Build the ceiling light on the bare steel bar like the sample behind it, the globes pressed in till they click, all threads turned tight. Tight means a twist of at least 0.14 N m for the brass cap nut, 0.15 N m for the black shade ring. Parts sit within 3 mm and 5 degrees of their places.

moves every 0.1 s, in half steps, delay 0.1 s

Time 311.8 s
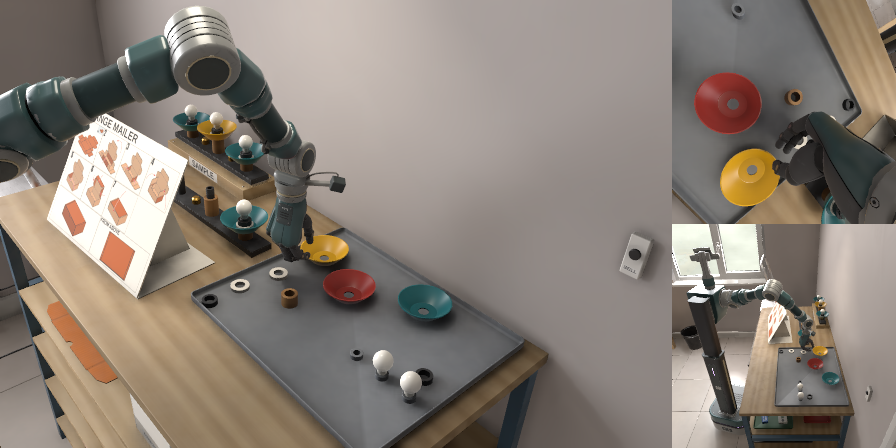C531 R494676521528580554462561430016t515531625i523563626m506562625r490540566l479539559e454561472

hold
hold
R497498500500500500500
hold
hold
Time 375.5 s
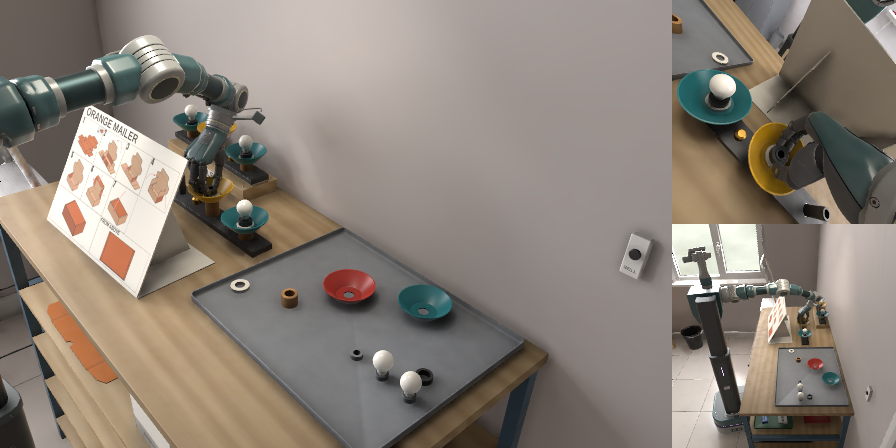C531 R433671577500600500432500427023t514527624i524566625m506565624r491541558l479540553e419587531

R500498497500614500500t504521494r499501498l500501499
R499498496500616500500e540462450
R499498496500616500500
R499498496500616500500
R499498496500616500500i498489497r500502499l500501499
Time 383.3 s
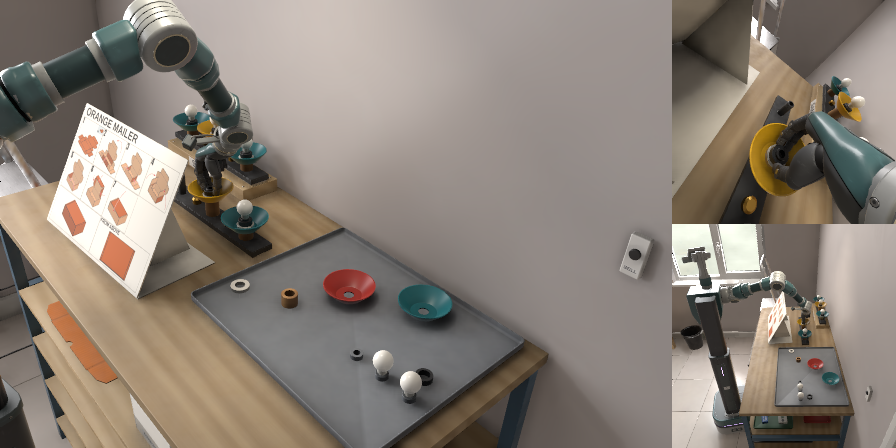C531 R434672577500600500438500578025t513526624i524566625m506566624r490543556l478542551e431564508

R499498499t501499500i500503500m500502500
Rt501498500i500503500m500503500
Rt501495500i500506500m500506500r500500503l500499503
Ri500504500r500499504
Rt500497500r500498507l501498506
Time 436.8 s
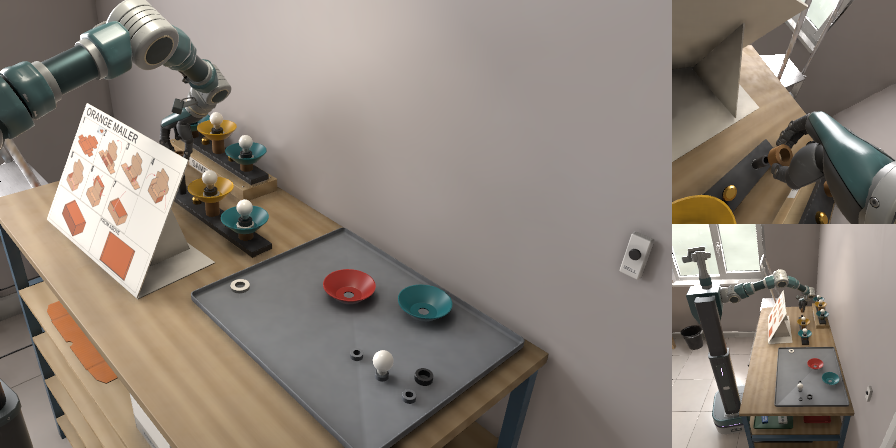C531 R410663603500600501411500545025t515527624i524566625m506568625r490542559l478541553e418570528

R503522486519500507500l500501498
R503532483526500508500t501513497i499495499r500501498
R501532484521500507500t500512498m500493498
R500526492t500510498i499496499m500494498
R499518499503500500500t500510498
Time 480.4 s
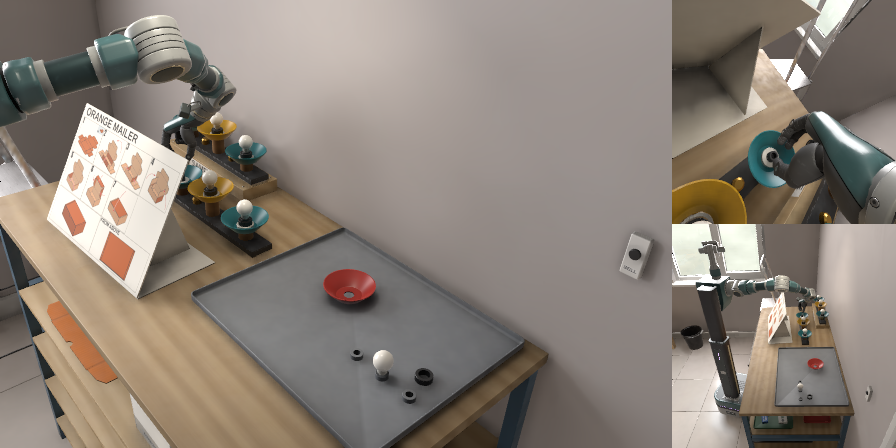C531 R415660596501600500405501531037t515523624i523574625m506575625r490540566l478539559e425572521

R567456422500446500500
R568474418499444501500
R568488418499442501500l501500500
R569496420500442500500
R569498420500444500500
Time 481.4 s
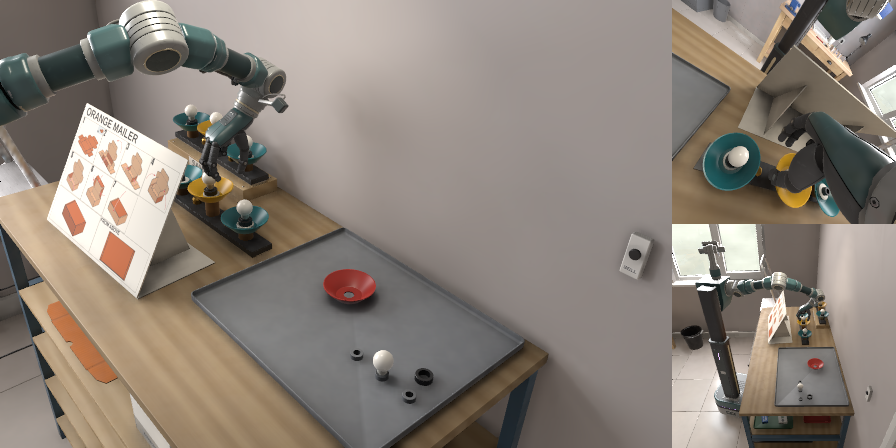C531 R450652557500600501420500440044t515517624i524576625m506576625r490540566l479539559e425568516

R568514418499442499500
R568518418499442499500e504502487
R569520420499444499500
R569526420500444500500
R569530420501442499500
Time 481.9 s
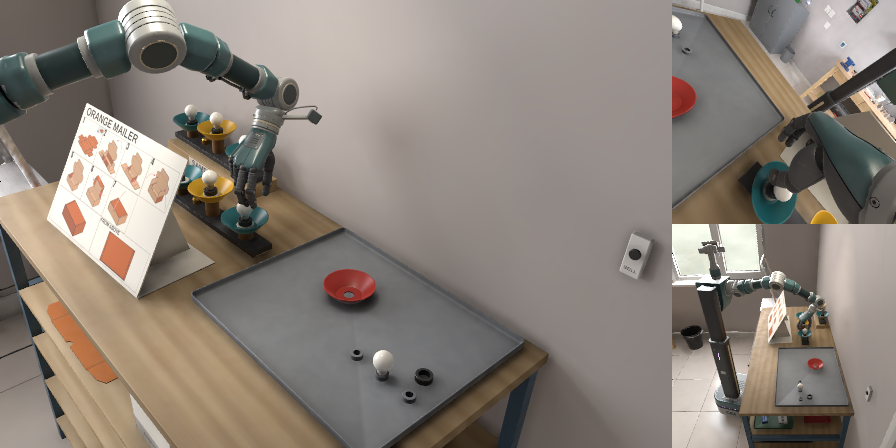C531 R469656536500600500459500409044t515517624i524576625m506576625r490540566l479539559e426566512

R568536418500442497500
R566538420500444497500
R561540428499450499500
R551536441499456499500
R536526460499468499500
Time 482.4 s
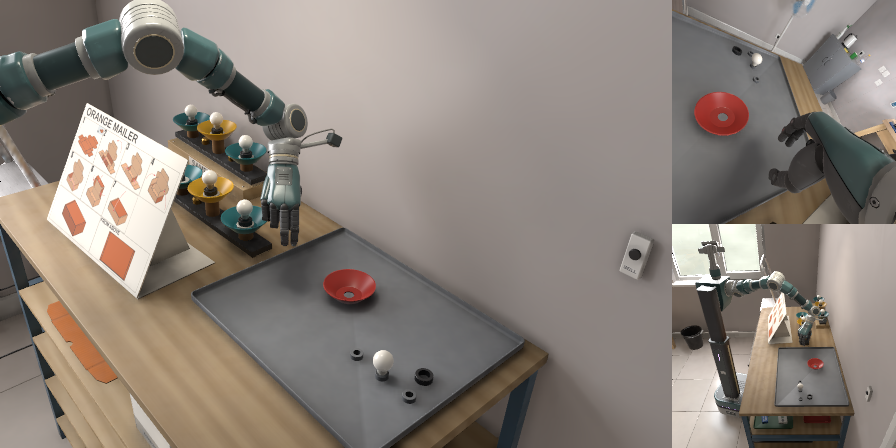C531 R487665515500600500507500400044t515517624i524576625m506576625r490540566l479539559e427565508

R521514476501480499500e507516493
R507506490e504512496
Re503510500
R497500500499500499500
R496500501
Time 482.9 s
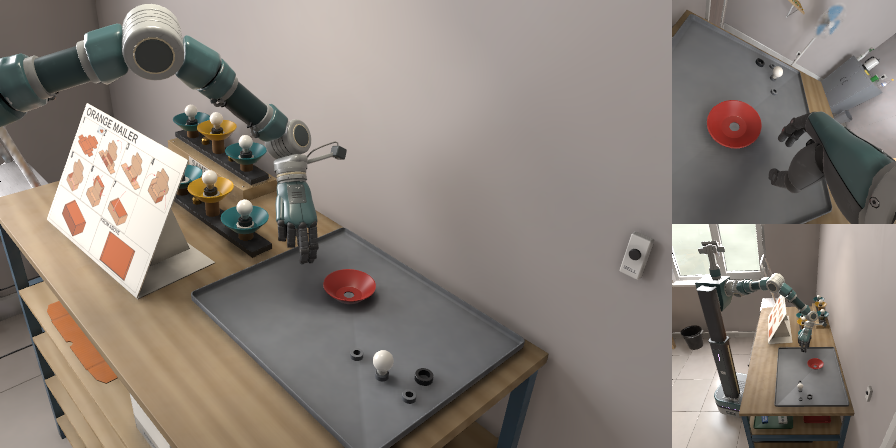C531 R492669509500600501523501403044t515517624i524576625m506576625r490540566l479539559e428567506

B499500500
B495499500
B487496500
B478493500
B469491500
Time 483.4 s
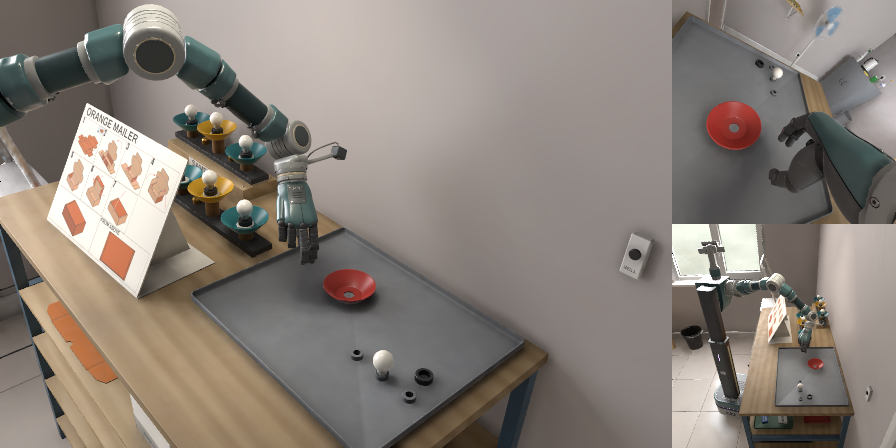C531 R493669508500600500523500403044t515517624i524576625m506576625r490540566l479539559e429567504

B462490499
R499498496 B456488499
B451486499
B446485500
B443484500
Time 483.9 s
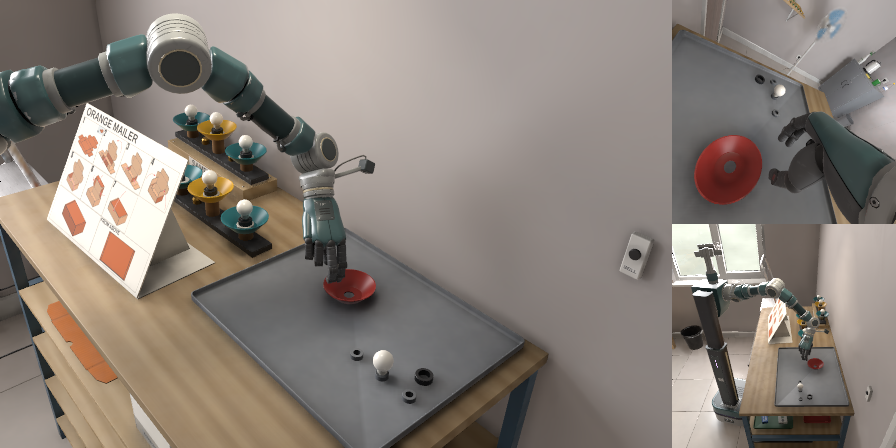C531 R508669492500600500523500403044t515517624i524576625m506576625r490540566l479539559e443567488

B442484499
B443484499
B444484499
B446485500
B450486500
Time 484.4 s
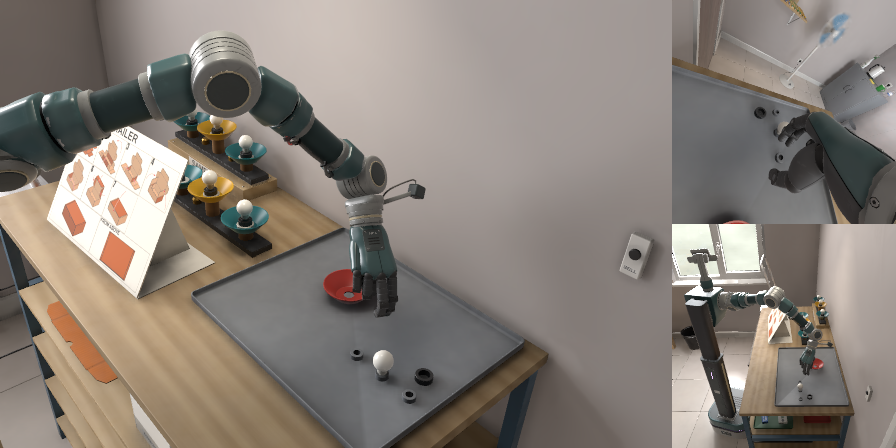C531 R532669465500600500523500403044t515517624i524576625m506576625r490540566l479539559e469567460

B455487500
B462489499
B469491499
B477494500
B485496500
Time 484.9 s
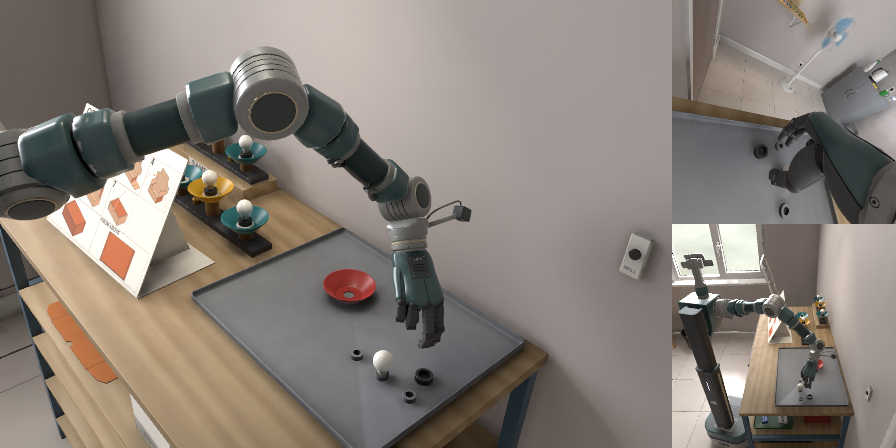C531 R546669450500600500523500403044t515517624i524576625m506576625r490540566l479539559e481567447

B493498500
hold
hold
hold
hold
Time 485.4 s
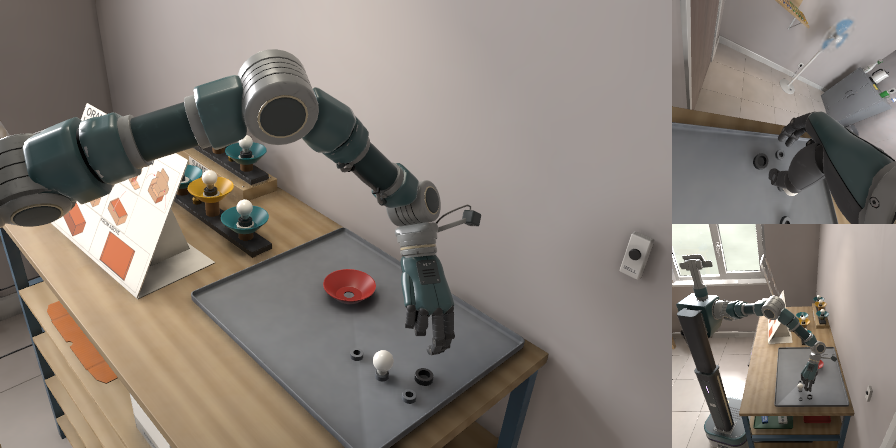C531 R548669447500600500523500403044t515517624i524576625m506576625r490540566l479539559e483567444

hold
R497504494
R497512489
R497518489
R498516493
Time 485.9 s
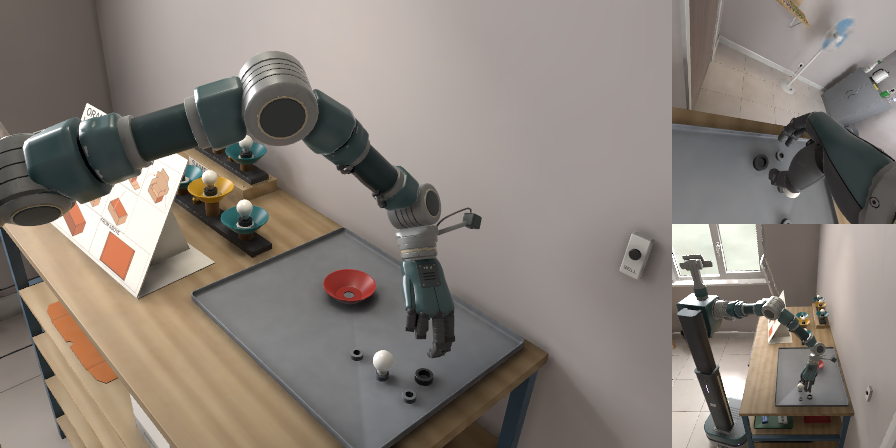C531 R548671446500600500523500403044t515517624i524576625m506576625r490540566l479539559e484568444

R497510497
hold
hold
hold
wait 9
R494498503
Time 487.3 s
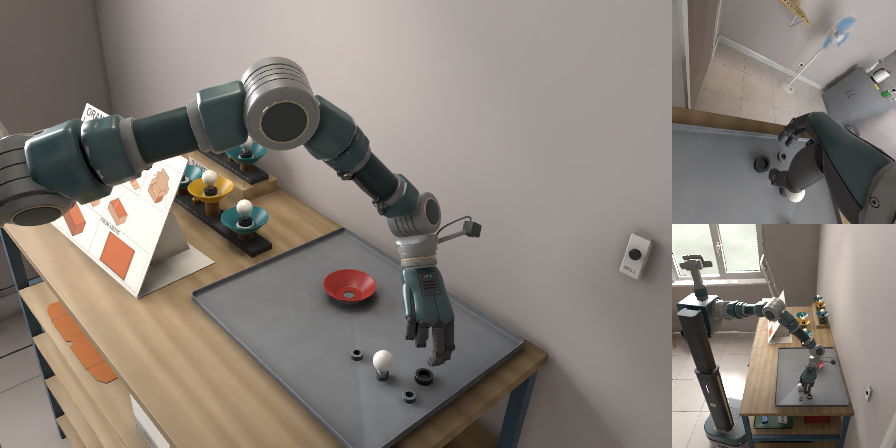C531 R549673445500600500523500403044t515517624i524576625m506576625r490540566l479539559e484569445

R493498504
hold
hold
hold
R497508500
R497520500
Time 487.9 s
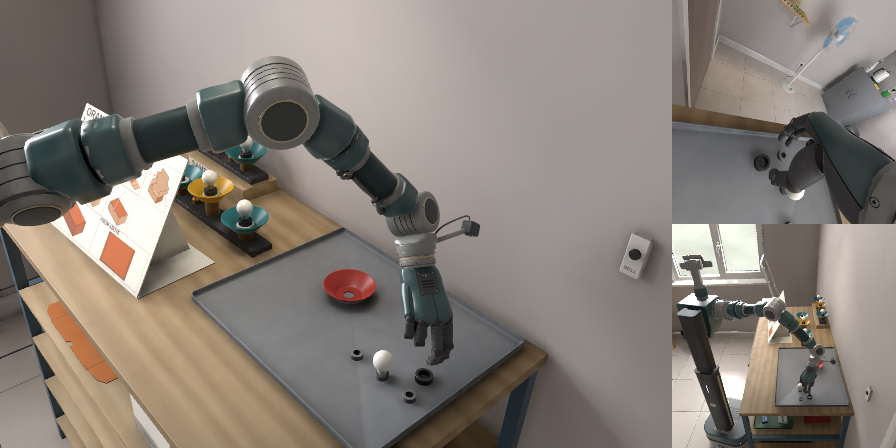C531 R548673445500600500523500403044t515517624i524576625m506576625r490540566l479539559e484569445

R496542501
R496558501
R496560501
R497552500
R496536499
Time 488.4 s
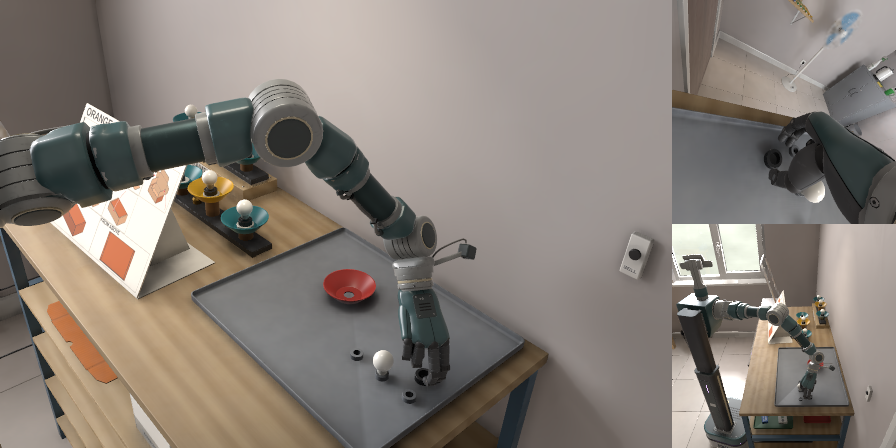C531 R548686446500600500523500403044t515517624i524576625m506576625r490540566l479539559e485578450

R494522500t500503500i500498500m500497500
R494508500t500505500i500492500m500495500
R494502500500498500500i500490500
Rt500505500i500496500m500495500
Rt500506500i500497500m500495500
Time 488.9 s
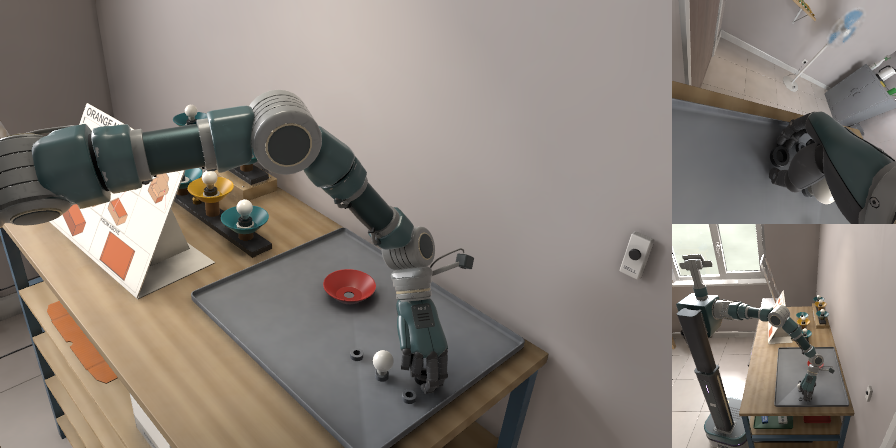C531 R548690446500600500524500403036t515519625i524568625m506572625r490540566l479539559e485583453

Rm500495500
Rt501506500i500498500
R496504499t501503499i500501500m500499500
Rt502518496i499493499m500493498r500500498l500500499
Rt504532490i498486496m500487495r500500497l500500497
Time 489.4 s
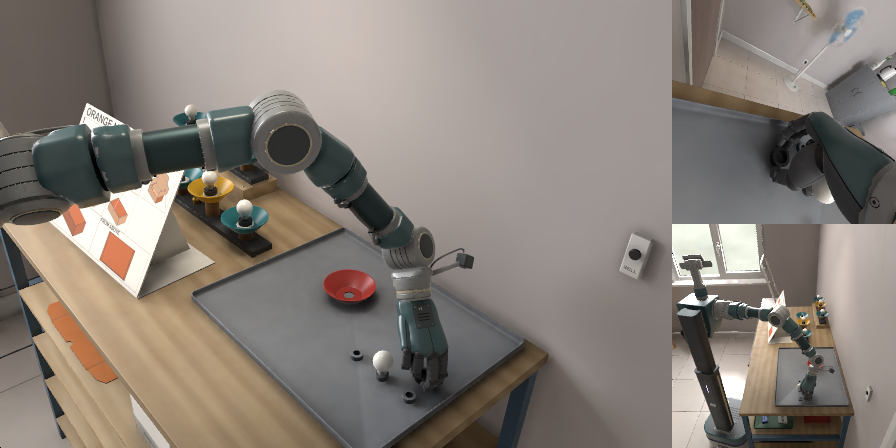C531 R548690446500600501524501403031t514521625i524567625m506566625r490540566l479539559e485583453

R494502500t505539485i498481494m499482492
R493492502t502528489i498486495m499485493r500500497
R493478502t501524492i498488496m500487495r500500497l501501498
R494452497t500517495i498491498m501490497l501501498
R494430497t499509498i500495499m501494498r500500497l501501498e499454466
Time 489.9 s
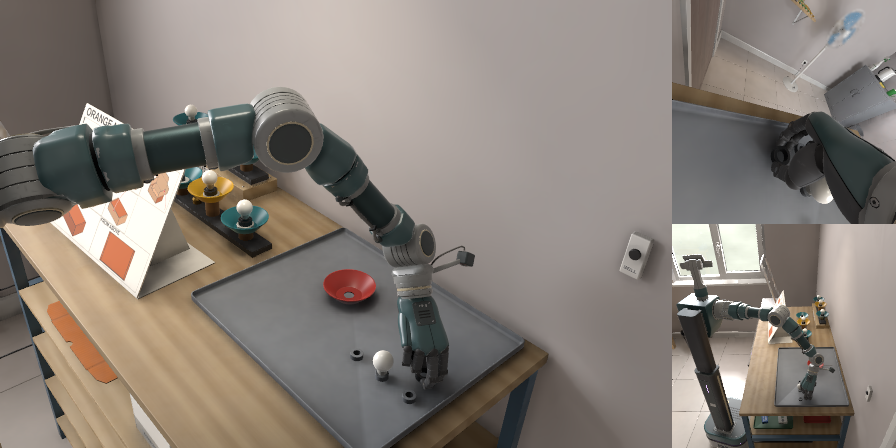C531 R548688446500600500524500403022t516528624i523564625m506565625r490540562l479540556e485581452

R494420497t499505499i500498500m500496499l500500498
R494424500t499503499r500501497l500500498
R496442501i499499500m500497499
R497464503t500502500
R499484501i500500499r500501501l500500501
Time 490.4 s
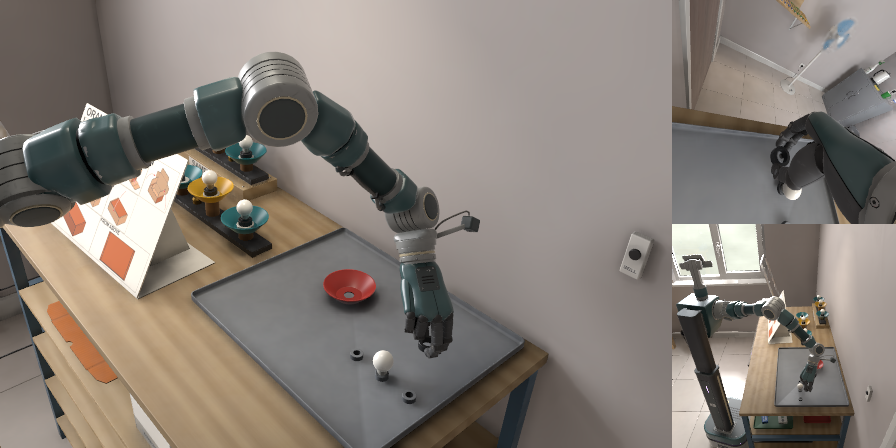C531 R548670445500600500524500403025t514526624i523564625m506566625r490541558l479540553e484568444

hold
Rm500498499r500500502l500500502
Rm500497499r500500502
R493498502t500504499
R487494510500498500500t500505499m500496499
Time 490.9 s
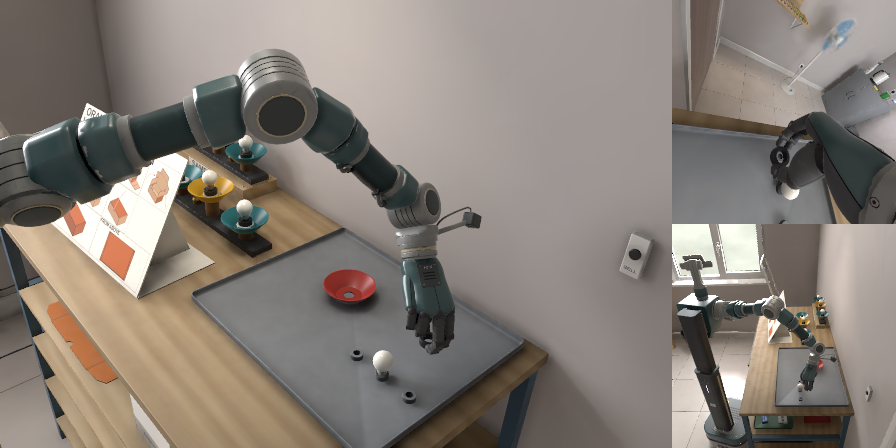C531 R548669446500600500524500403025t515525625i524565625m506566625r490541560l478540555e483566444

R481488520t500506499r500500499l501500499
R464478537500494500500t500507498i500497500m500495498r500500498
R447468557500492500500l500501498
R435462570500488500500r500501498
R431462578500488500500i499498500e486470506
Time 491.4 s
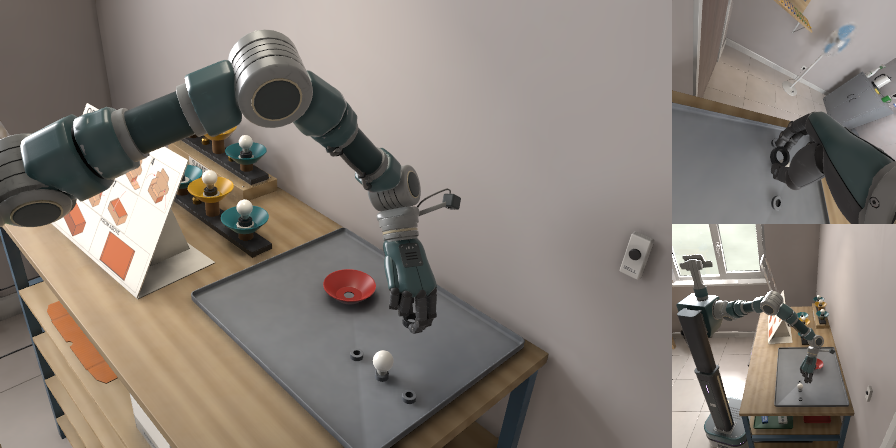C531 R540664455500600500528500404024t515525624i524564625m507565625r490541559l479541553e481561444

R429464582500488500500t500508499r499501498l500500499e489478509
R428468583500488500500t500509498i499498499m499494498e490486513
R428472583500486500500i500497499l500500499
R428476583501486501500t500507499i500498500m500496499
R428478583501488501500t500506499m500495499
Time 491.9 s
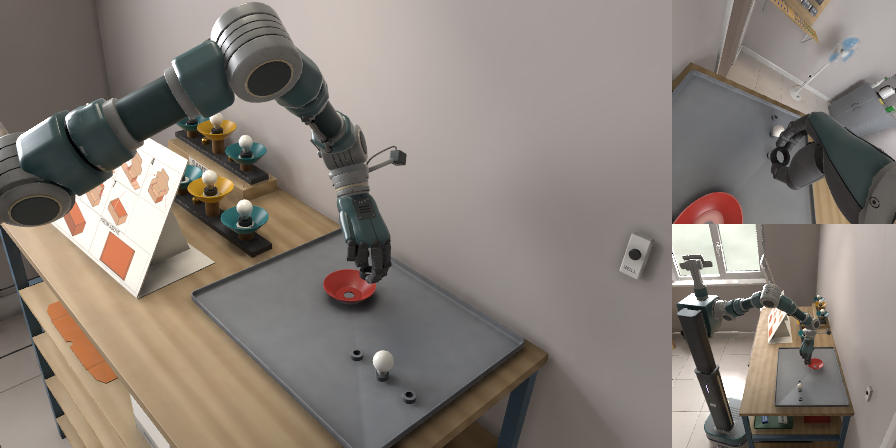C531 R522655477501600500540500408024t515526624i524564625m506565625r490542557l478541552e477553447

R425480583500488500500l501500500
R425482583500486500500t500505499i500499499m500496499r500500501l501500501
R428486583501486501500t500504499
R431492578501488501500t500503500m500498499r500499502l501499502
R439494569500490500500i499500500r500499503l501499502
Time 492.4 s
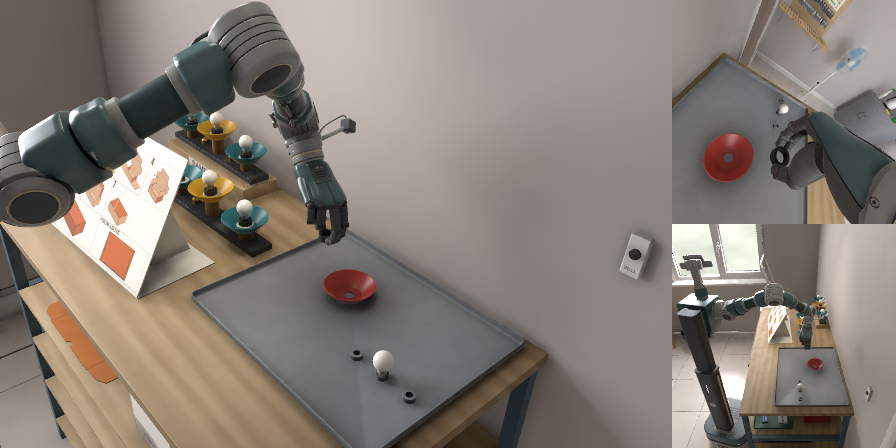C531 R503651500500600500550500414025t515525624i524564625m506565626r490542558l478541553e476555454

R456496549500492500500t500503500r500499503l500499503
R472496529t500503499i500501500r500499503
R486498512501498501500t500502499
Rr500500502l501500501
Rt500504499i500499500m500497499
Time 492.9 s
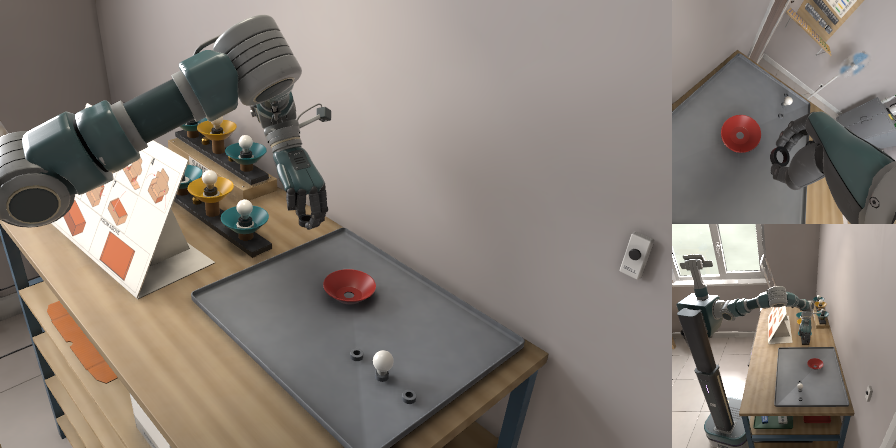C531 R494650510500600500554500416026t515525624i524565625m506566625r490541562l478540556e476560460

Rt500508498i499497499m500495498r500501500
Rt501512497i499494499m500493497r500501498l500500498
Rt501515497i499493499m500491497r500500497
R500498497t501516496r500500497
R501498496t500510498i500496499m499493498r500501497l501501498
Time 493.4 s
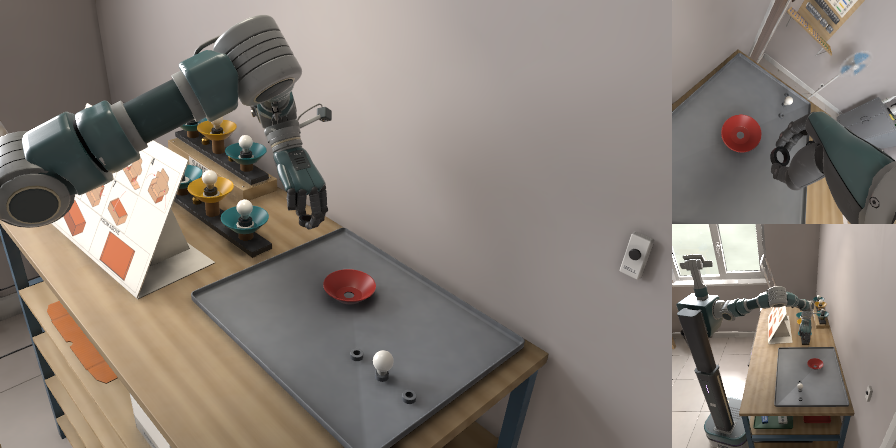C531 R495650509500600500555500416023t515526624i524563625m507565625r490541560l478540554e476560460

Rt500507499i500498499m499495498r500501497l501501498
Rt500505499i500499499m500496498
Rt500504500m500497499r500500499l500500499
Rt500504499i499500500r500500501l500500501
Rr500500502 B502501500
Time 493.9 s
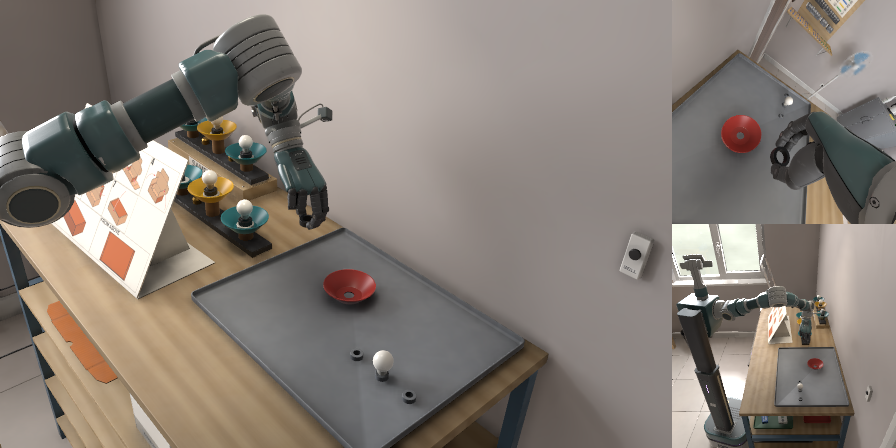C531 R495650509500600500555500416025t515525625i524564625m506565625r490542558l479541552e476560460

Rt500503499m500498499r500499503l500499502 B506502500
Rl500499502 B513503500
Rt500504500i500499500m500496499 B520505500
R496500501t500506499i500498500 B527507501
Rt500507498m500495498r500501499l501501499 B532509501
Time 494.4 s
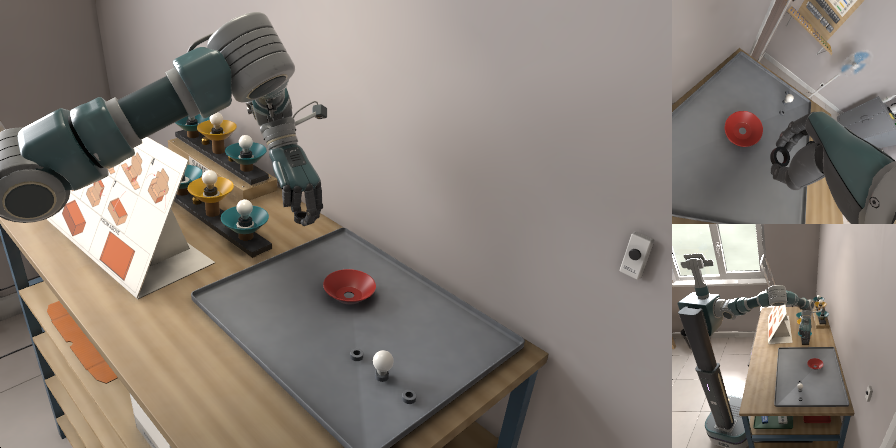C531 R490650515500600500555500416025t515525625i523564625m506565625r490541561l478540555e471560466

Rt500506499m500496499r500501498 B538510501
Rt499504500i500499500m500497499 B543511500
Rt499504500r499500500 B548512500
Rr500499501l500499501 B551514500
Rt500503499i500500499 B555515501
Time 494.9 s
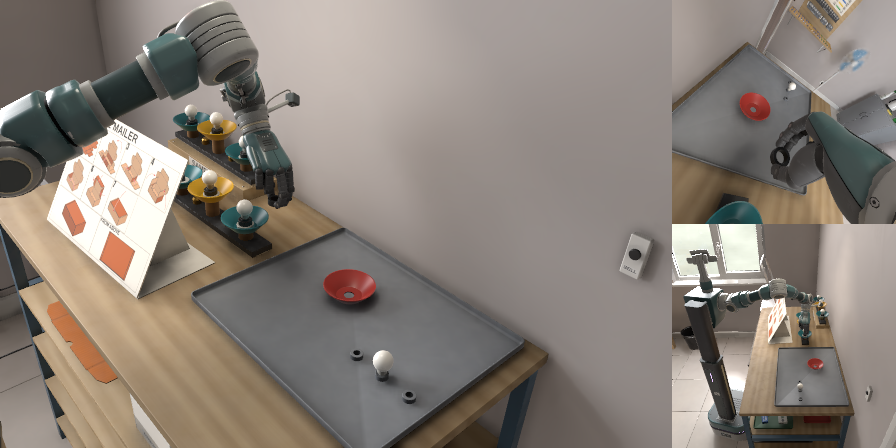C531 R476650531500600500555500416025t514525625i523564626m506565625r490542560l479541554e459560479

Rm500498499r500499501 B558516501
Ri500501500r500500502l500500501 B560516501
Rt500502499l501500502 B561516500
Rt500504499i500499500m500497499 B562516501
Rl501500500 B562517501
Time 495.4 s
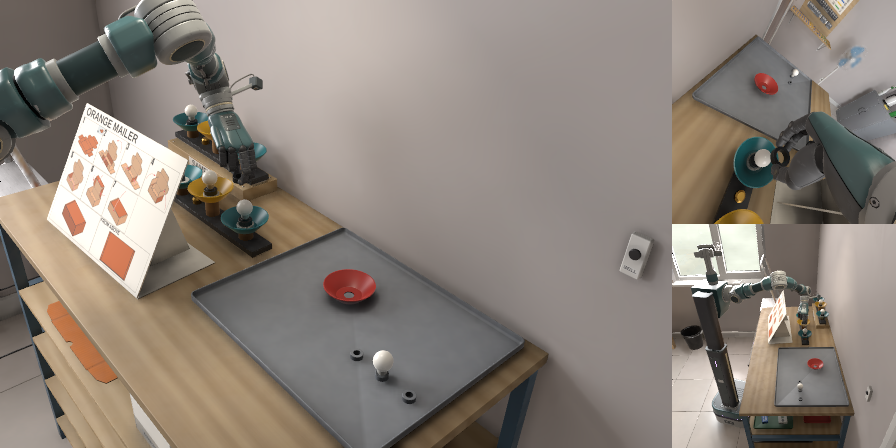C531 R452650558500600500555500416026t514525624i524565625m506566625r490541562l479540556e433560509

Rt500506499i500497499m500495498r500500499l500500499 B562517501
Rt501508499i500497499r500500497l500500498 B560516500
Rm500494498l500500498 B558515500
Rt501509498r500500497l500501498 B555515501
Rt500508499r500501497l500501498 B551514501
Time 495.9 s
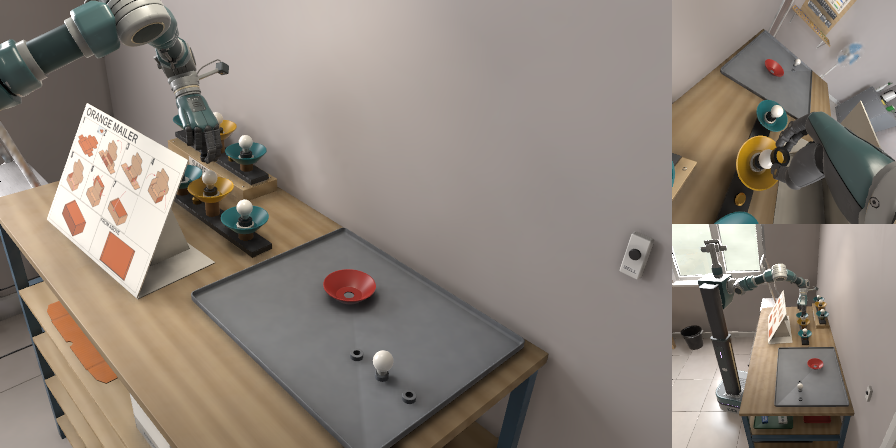C531 R431650581500600500555500417024t515525624i524564625m506565625r490541560l479540554e415560529

Rt500506499i499499500m500497499 B547512501
Rt500504499r500501500 B542511500
Ri499500500l501500501 B537510500
Rt500504499m500497499r500500502 B531509500
Rt500503499m500498499r500499502l500499502 B525507500
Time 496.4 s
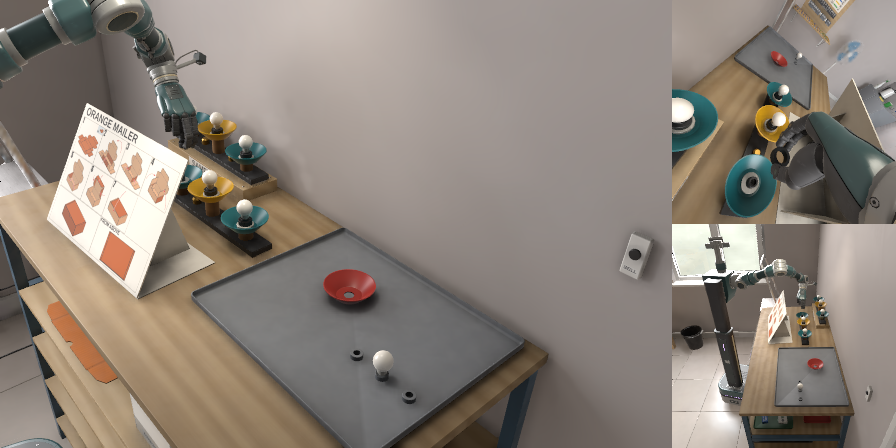C531 R415650599500600500555500417025t515525624i523564625m506565625r490542558l479541553e398560547

Rt500504499i500499500m500497499r500499502 B519505500
Rt500505499 B512503500
Rt500508499i500497500m500495499r499500500 B506501500
Rt500509498i500497499m500494498r499501498l501501498
Rt500508499
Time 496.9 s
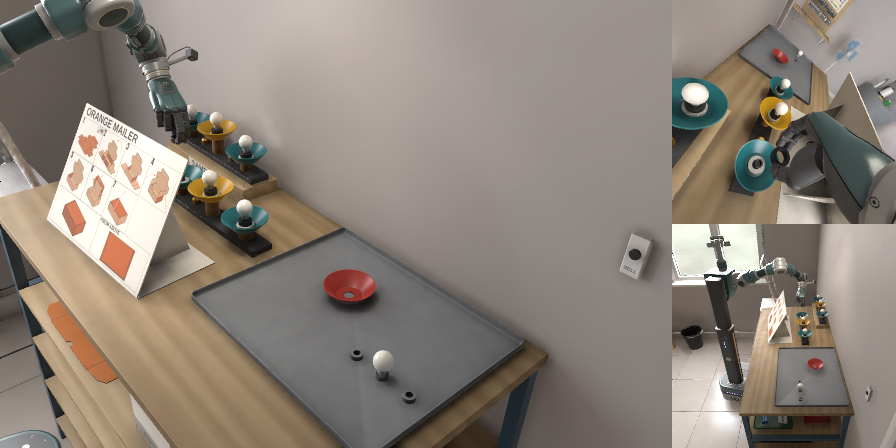C531 R411650604500600500555500417024t515526624i523564625m506565625r490541560l478540554e392560554

Rt499506499i500498500m500496499r500501498
Rt499504499i500499500m500497499
Rr500500501l500500501
hold
Rt500504500i500501500r500499502l500499502
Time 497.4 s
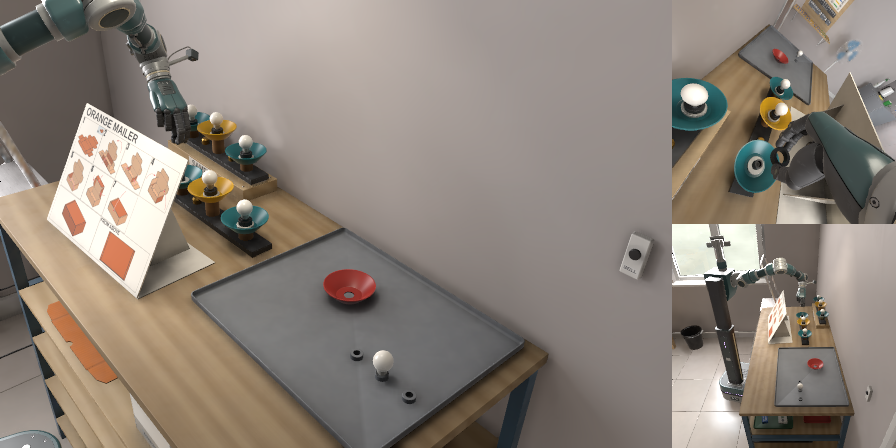C531 R411650604500600500555500417025t514525624i524564625m507565625r490542559l478541553e392560554

Rt500503500m500498499r500499502
Rr500499502l501499502
Rt501503499r500500502
R497504497i500499500r500500502l501500502
R499514496t501502500
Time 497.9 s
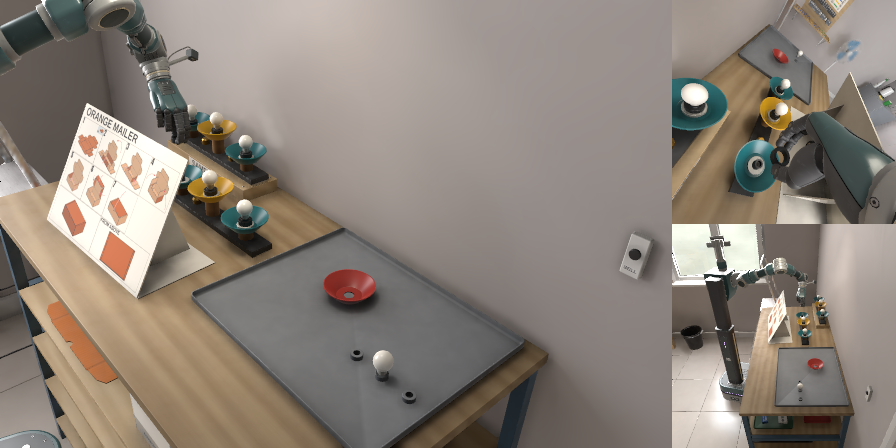C531 R411650604500600500555500417026t515525625i524565625m507566625r490541562l479539556e392560554

R498532493
R497554492t500504499m500497499
R497564492
R498550493t499503499m500498500
R498530493
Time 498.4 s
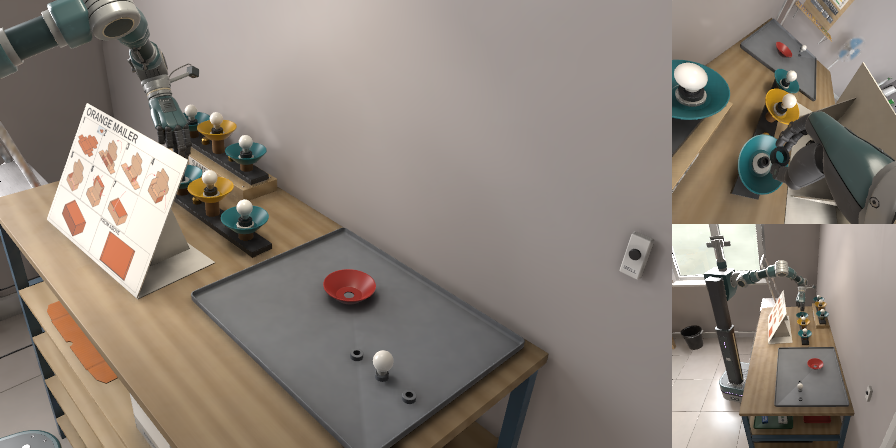C531 R410663603500600500555500417025t515525624i524565626m507566625r490541563l479540557e393566558

R497512494t499503499m499497499
R497502497t500503500
hold
Rt500504499m500497499
Rt500504499r500500499l500500499
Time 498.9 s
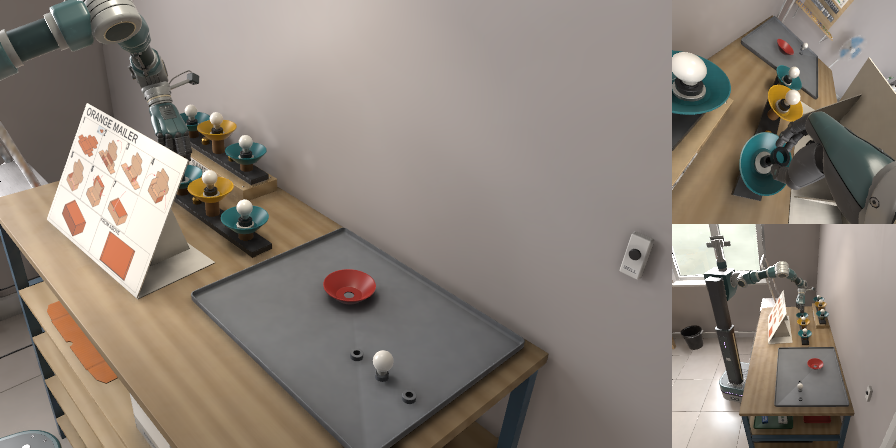C531 R410665603500600500555500417025t515525625i524564626m506565625r490541563l479540557e394567558

Rt500503499m500498499
hold
Rm500497499
Rt500505499i500499499m500496499
Rt500506499i499498499r500500499l500500499
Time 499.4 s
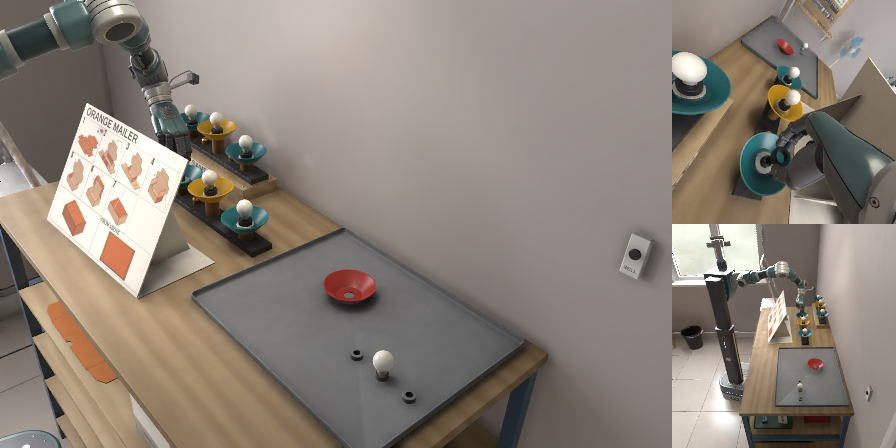C531 R410665603500600500555500417025t515525624i524564625m506566625r490541562l479540556e394567558

Rt500507499m500495499r500501498l500501498
Rt500509498i499497499m500494498r500500497
Rt500510498l501501498
Rt500508499m500495498r500501497l501501498
R500498497t499505499i500499500m500496498
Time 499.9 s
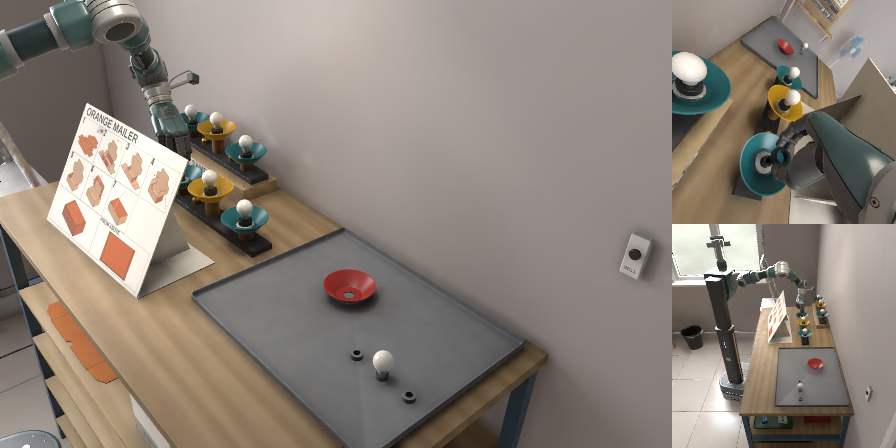C531 R410665603500600500555500417024t515526624i523564625m506565625r490541559l479541554e394567558

Rm500497499r500501499l500500499
Rt499504499r500500501l500500501
Ri500499500l500499501
Rt500504499r500499502l500499502
Rt500503499i501500500m500497499r500499502
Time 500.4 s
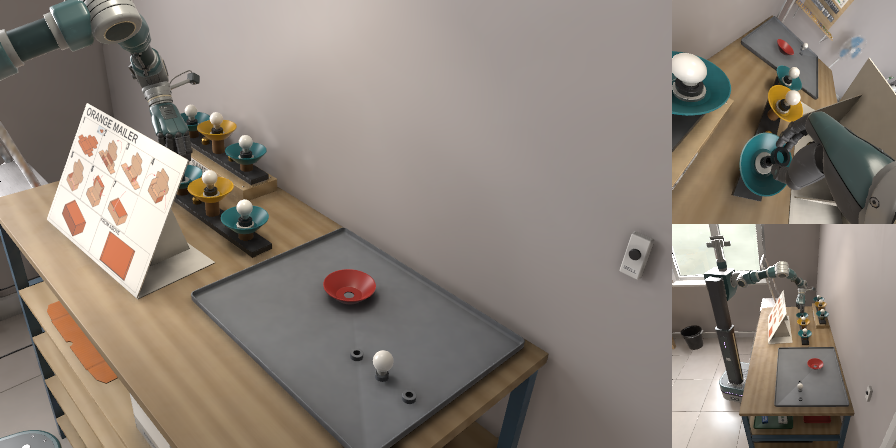C531 R410665603500600500555500417025t514525624i523564625m506565625r490542559l478541553e394567558

R500506500493500502500r500499502l501500502
R500518506486500503500t500504500r500500502
R502530510479500505500t501506500i499498500m500496499r500500501
R503536511476500505500t501508499m500495498r500501499l500500499
R500532506483500503500t500506499m500496499r500501498l500500498
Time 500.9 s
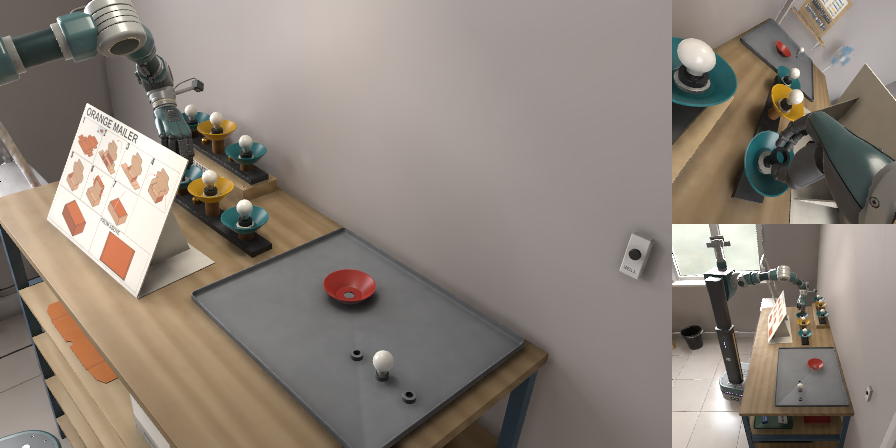C531 R411669604497599488555492417025t515525625i524564625m506565625r490541561l479540556e394575561

R497524497t500505499i500499500
R496512490t500504499m500497499
R496506487r500499500l500500501
R497504489504500499500t499503499i500500499m500498499r500499501
R498502490511500497500r500499502l500500502
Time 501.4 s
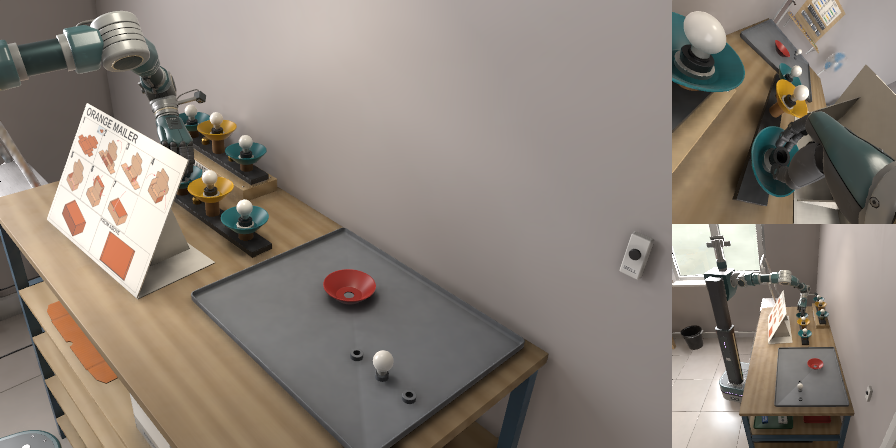C531 R411674603497599484555488418025t515525625i524564626m506565625r490542560l479540554e395583564

R497502489521500495500
R497502489525502494500m500497499r499500502l501499502
R497504492520502497500t500507499i499498500m500496499l501500501
R499506496t500512498i499496500m500495499r500501498l500500498
R500506497t500514497i499495499m500495498l500500498
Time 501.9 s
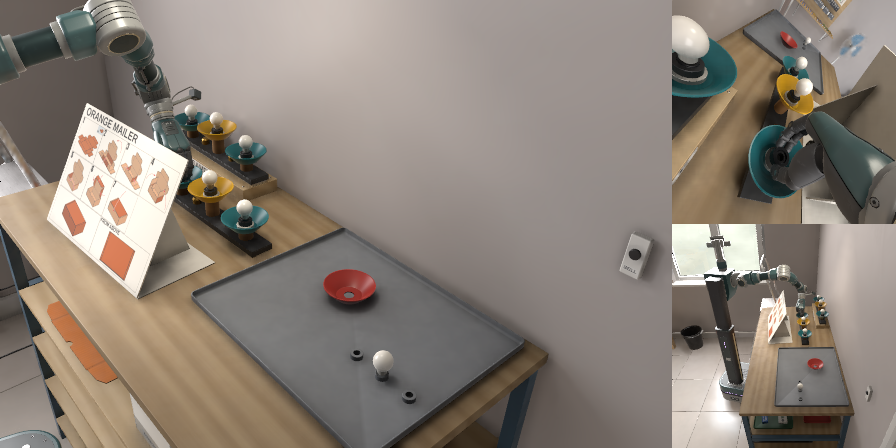C531 R410675603500600500555500416025t515524625i523564625m506564625r490541562l479540556e394574562

Rt500511498i500497500m500496499l500500498
Rt500508498i500499499m500497499r500501497l501501498
Rt500506499m500498500
Rr500500499l500501499
R500502497500516500500t500513497i499496499m500495498r500499501l500500501
R500498497500536500500t501521494i499492498m499491496r500500501l500500501
R500498497499566499500t502524493i499491498m499489496r499500499l500500499
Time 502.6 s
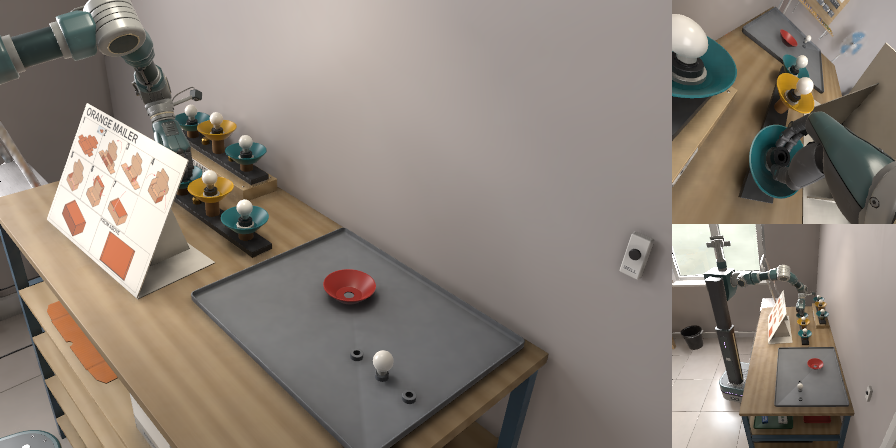C531 R411676603500600500551500414024t514525624i523563624m506565625r490542558l479541553e394574562

R499498496499594499500t503524493
R499498496500608500500r500501498l500501498
R499498496500610500500m500488495r500501498
R499498496500612500500t503521494m500488495
R499498496500612500500t503518495i499494498m500490496l500500499
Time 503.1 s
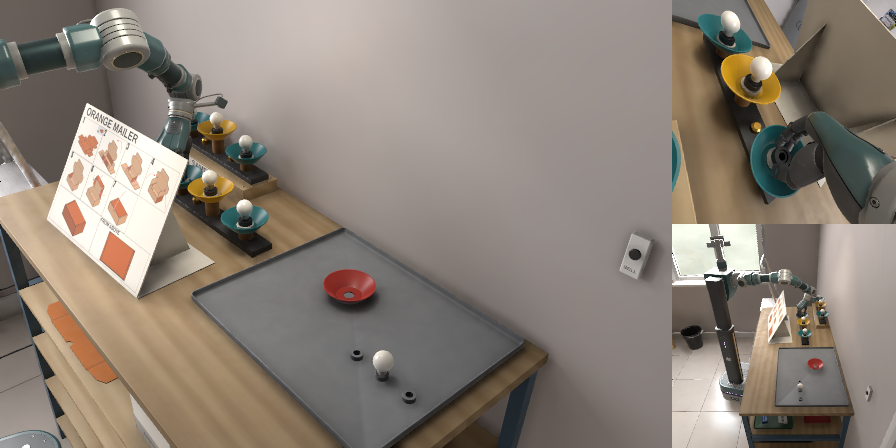C531 R410676602500600500474500404022t513527624i524562625m506565625r490543557l478542552e395582563

R499498496500612500500t503516496i499495498m500491497
R500498497499612499500t503514496m500492497
R500498497499612499500t503513497i499496499
R500498497501612499500i499495499m500491497
R500498497501612499500t503517496i498492498m499488496
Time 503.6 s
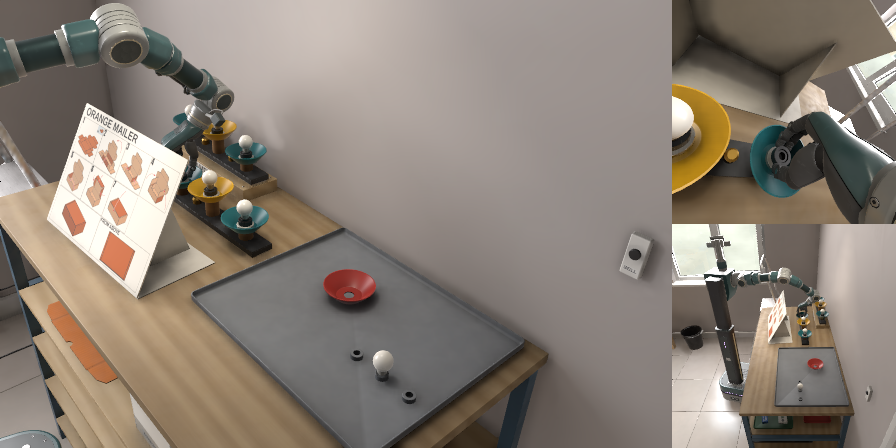C531 R410676602500600499404500471023t514527624i524563625m506566626r490543556l478542551e395578561

R500498497500612500500t502518495m499488495
R501498499500612500500t502516495e504456462
R501498499500612497500t501514496i499493498m500491497
R501498499500612497500t500513497m500491497
R501498499500610497500t500515496i499492497m500490496
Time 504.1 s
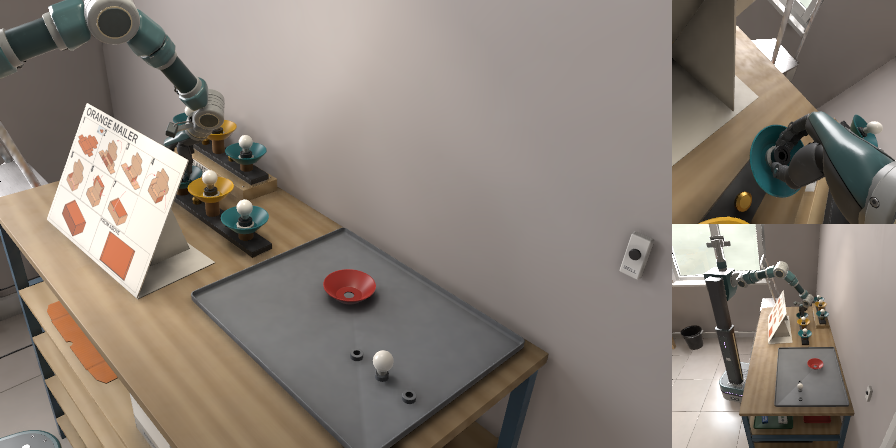C531 R410676602500600500424500565023t516527624i523564625m506565625r490543556l478542551e395564552

R501498499499592499500
R501498496499568499500t500513497i499494498m500492497
R501498496500538500500t500505499i500497500m500496499
Rt500499500i500500501m500501500
Rt500498500i500501500
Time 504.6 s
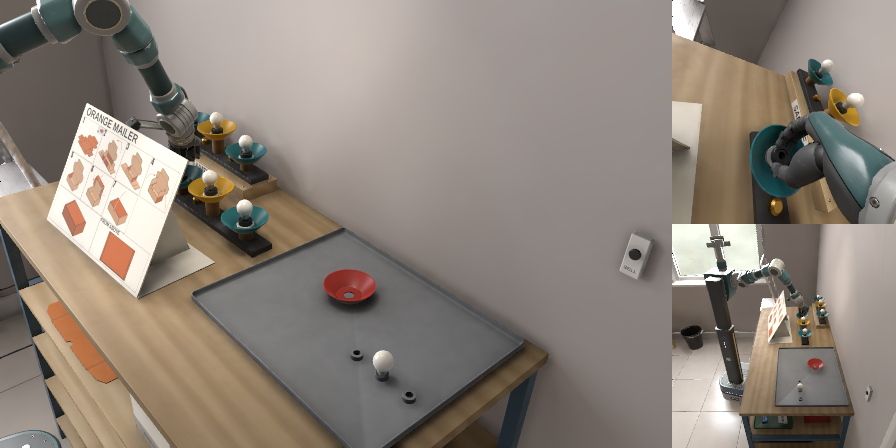C531 R410676603499600500486500599023t515527624i524564625m506566626r490543556l478542551e396558541

Rt500498500i499501500m500501500
Rt500497500i499502499m500501500
Rt500495500i499505500m500504500
Rt500495500i500508499m500507499r500498503l500499501
Ri500508500r500498506l501498505
